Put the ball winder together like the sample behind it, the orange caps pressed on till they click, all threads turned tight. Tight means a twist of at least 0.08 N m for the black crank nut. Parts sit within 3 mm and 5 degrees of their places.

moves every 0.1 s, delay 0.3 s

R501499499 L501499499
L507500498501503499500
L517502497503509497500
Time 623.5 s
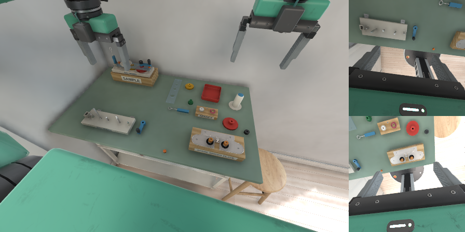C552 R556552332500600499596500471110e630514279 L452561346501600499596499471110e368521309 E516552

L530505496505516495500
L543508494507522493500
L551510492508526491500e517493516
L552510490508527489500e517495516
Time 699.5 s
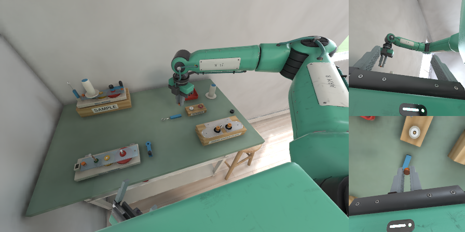C548 R508620373500600500573500431013e597548347 L476613275536429561580490440110e456633151 E483548

R465504457e465498508
R465504457e462497507
R465503457
R465503457
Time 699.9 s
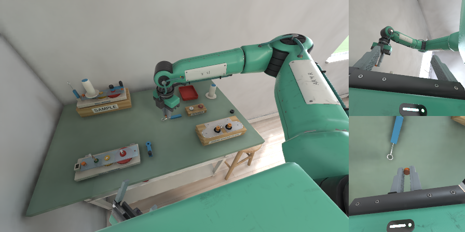C548 R492622354500600500573500432013e585547351 L476613275536429561580490440110e456633151 E483548

R465504457
R465504457
R466504458
R472506466e461503497
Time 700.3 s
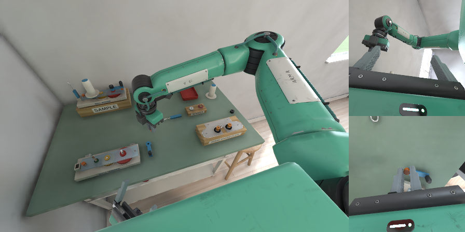C548 R476623335500600500573500432013e567547354 L476613275536429561580490440110e456633151 E483548

R480509476e469504496
R490506487
R498502495
R501499499
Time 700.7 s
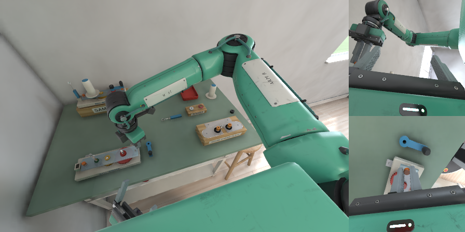C548 R463626319500600500573500432013e547548354 L476613275536429561580490440110e456633151 E483548

hold
hold
hold
R501500500
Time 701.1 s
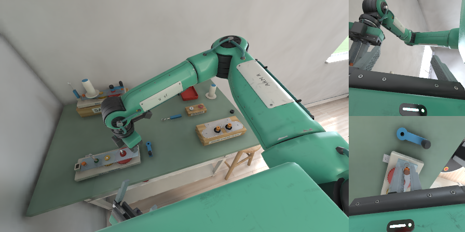C548 R461627317500600500573500432013e543549353 L476613275536429561580490440110e456633151 E483548

hold
R501500500
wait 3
R501500499
R502501500
R502502500
R501503499
R501504499
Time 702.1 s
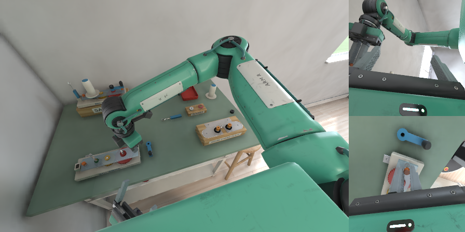C548 R461628318500600500573500432013e544549353 L476613275536429561580490440110e456633151 E483548

R501505499
R500505500
R500505499
R500505499
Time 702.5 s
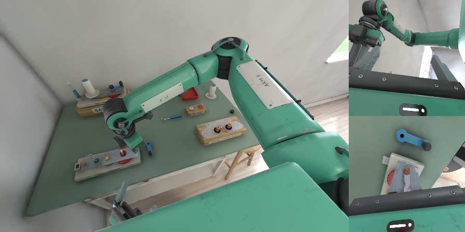C548 R462629318500600500573500432013e544550353 L476613275536429561580490440110e456633151 E483548

R501507499
R501508499
hold
hold
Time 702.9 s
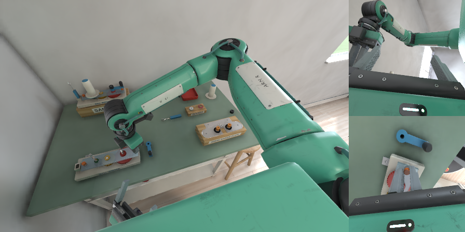C548 R461631318500600500573500432013e543551354 L476613275536429561580490440110e456633151 E483548

hold
R501503499
R501500499500500499510
R501499499500500500506
R500497499
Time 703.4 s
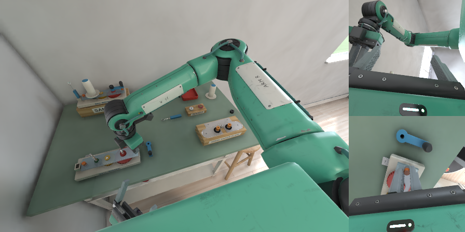C548 R461631318500600500573501432013e544551354 L476613276536429561580490440110e456633151 E483548

R501492499500500500500
R501488499
R500491499
hold
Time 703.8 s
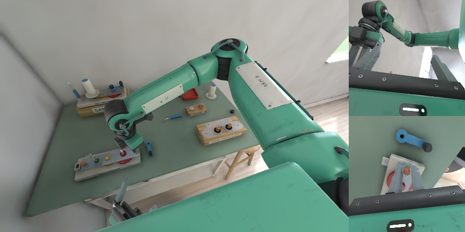C548 R462631318500600500573500432019e544551353 L476613275536429561580490440110e456633151 E483548

hold
R500499500500500500481
hold
R501500499
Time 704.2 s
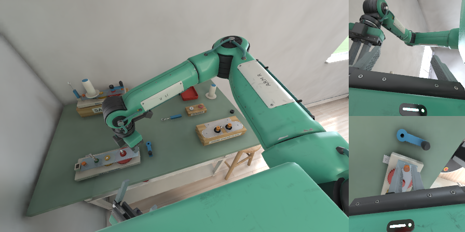C548 R462627318500600500573500432019e544549353 L476613275536429561580490440110e456633151 E483548

hold
hold
hold
R500501499
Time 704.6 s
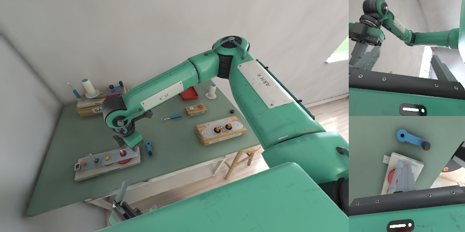C548 R461627318500600500573500432000e544549353 L476613275536429561580490440110e456633151 E483548

R500503499
R500504499
R501505500
R501506500
R501508500
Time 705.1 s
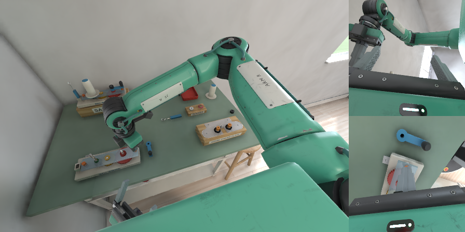C548 R461629318500600500573500432000e544550353 L476613275536429561580490440110e456633151 E483548

R501511500
R500513500
R500500500500500500500
hold
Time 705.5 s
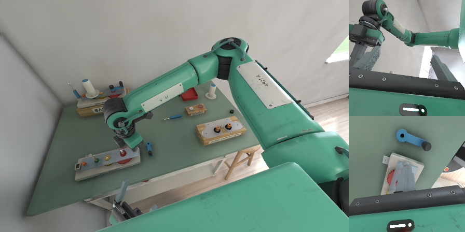C548 R461629318500600500573500432000e544550354 L476613276536429560580490440110e456633151 E483548

hold
hold
hold
hold
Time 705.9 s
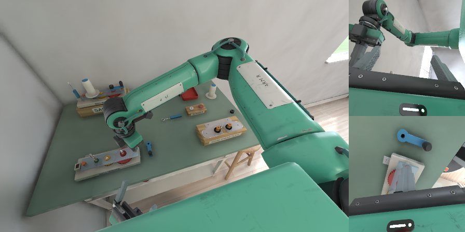C548 R461629318500600500573500432000e544550353 L476613275536429561580490440110e456633151 E483548

R502499500500501499510
R508496509501503498507
R516492520503505497510
R524493532504508496500
R530496540505511494506
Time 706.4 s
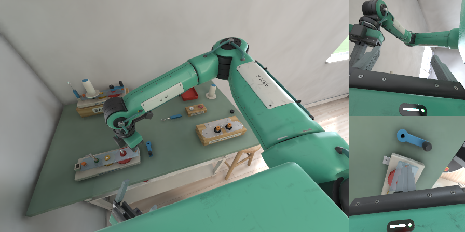C548 R462629318500600500573500431000e544550353 L476613275536429561580490440110e456633151 E483548

R532497543505512493500
R532497543505512493507
R533497543505512493500e522491499
R533497543505512493507e518490498
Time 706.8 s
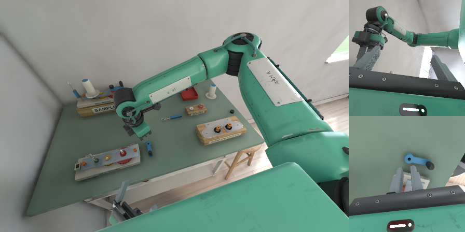C548 R471627331507600505564499423016e553547354 L476613275536429561580490440110e456633151 E483548

R533497543505512493500
R531498541504511493505
R529498537504510493500
R525497531503509493500
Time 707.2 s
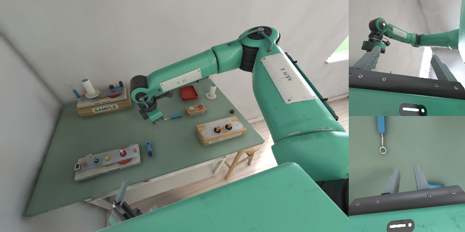C548 R486626351519598509549499413030e563543354 L476613275536429561580490440110e456633151 E483548

R516498521502506495500
R509498511501503498500
R504499504501501499500
hold
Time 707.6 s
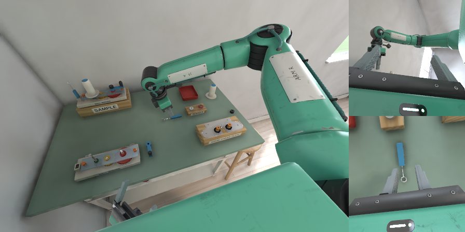C548 R499625367531595510534499406035e569542353 L476613275536429561580490440110e456633151 E483548

hold
hold
R500499499
R500505500502501493500
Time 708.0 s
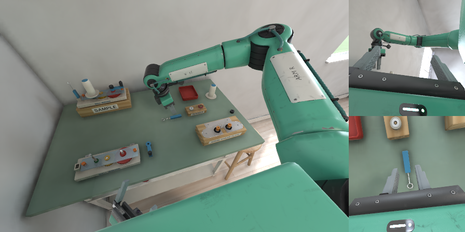C548 R501625371533594510531499405035e569542353 L476613275536429561580490440110e456633151 E483548

R501515500506502481500
R499523500509502475500
R498525501509501475500
R499521500507501481500
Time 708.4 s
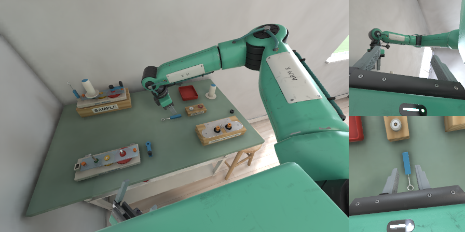C548 R501627371541590512530499405035e566542353 L476613275536429561580490440110e455633151 E483548

R501514499
R502508499
hold
R500500499500499500465
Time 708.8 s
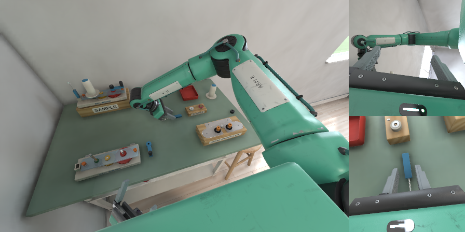C548 R501636371567572520529500404035e545549353 L476613275536429561580490440110e456633151 E483548

hold
R500499499500500500500
R500499499
hold
